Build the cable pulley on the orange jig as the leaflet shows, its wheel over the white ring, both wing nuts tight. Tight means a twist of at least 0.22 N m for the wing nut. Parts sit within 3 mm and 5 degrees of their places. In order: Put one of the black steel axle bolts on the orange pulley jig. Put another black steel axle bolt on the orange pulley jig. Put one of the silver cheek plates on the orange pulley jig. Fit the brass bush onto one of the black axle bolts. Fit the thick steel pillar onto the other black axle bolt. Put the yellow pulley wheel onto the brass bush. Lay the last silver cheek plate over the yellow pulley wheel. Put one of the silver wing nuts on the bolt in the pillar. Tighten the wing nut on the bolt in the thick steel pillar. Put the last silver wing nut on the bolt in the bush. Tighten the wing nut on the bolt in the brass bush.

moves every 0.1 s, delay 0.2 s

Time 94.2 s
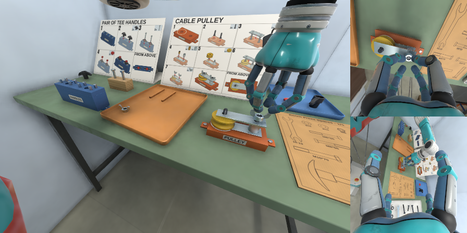C534 R582475238441540570576496565126t500427623i572500623m500572623r428500623e615497142 L546531309500600500577500564020t500517623i517500623m500483623r483500623e476478331 E535534

L500498499501444500500
L500500499501448500500
L499509499500467500500
L499516499500492500500
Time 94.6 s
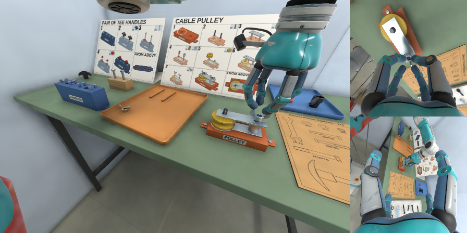C534 R582475238441540570576496565126t500427623i572500623m500572623r428500623e615497142 L546531310500600500505500600020t500517623i517500623m500483623r483500623e477480330 E535534

L500512499500521500500
L500503500500544500500
L499499500500554500500
L499499499499556500500
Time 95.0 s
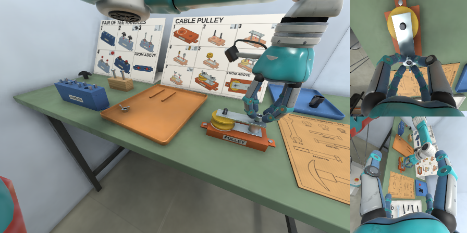C534 R582475238441540570576496565126t500427623i572500623m500572623r428500623e615497142 L546536309500600500490500599020t500517623i517500623m500483623r483500623e476483330 E535534

L500499499499556500500
L500499500500556500500e500499500
L499498500500556500500
L499498499500556500500
